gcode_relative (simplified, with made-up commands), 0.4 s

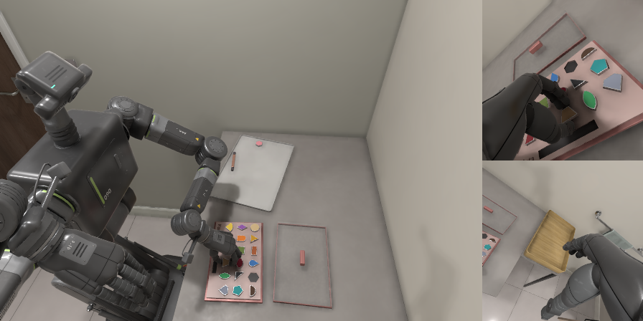R 313 -340 498, 0 0 -100, 100 0 0, 96, tips 15 -12 123, 21 106 124, 4 106 125, -13 107 122, -28 104 102. L 396 -37 32, 0 0 -100, -99 -13 0, 27, tips 15 -26 124, 24 -68 126, 7 -68 125, -10 -43 56, -22 -42 51. Base. Camera 590 -538 1019, -17 70 -70, 98 19 -4

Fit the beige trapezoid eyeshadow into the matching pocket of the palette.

T2 G91 G1 X0.7 Y6.7 Z15.5 A-0.1 B-0.2 C-0.3 S41.1
T2 M100 (thumb) 0.9 6.8 -0.1
T2 M100 (index) 0.0 -5.9 0.0
T2 M100 (middle) 0.0 -6.2 -0.2
T2 M100 (ring) 0.1 1.7 5.8
T2 M100 (little) 0.1 1.6 4.8
